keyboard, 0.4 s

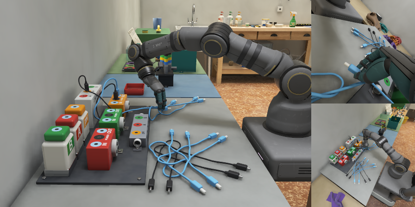R 19 361 1000, 16 99 0, 39 -6 -92, 7, tips 13 26 105, 18 48 106, 3 44 106. Base. Camera 415, 0 33 94, 100 0 0

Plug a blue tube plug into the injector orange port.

> a13 r29 s38 k15 e2 j23 x7
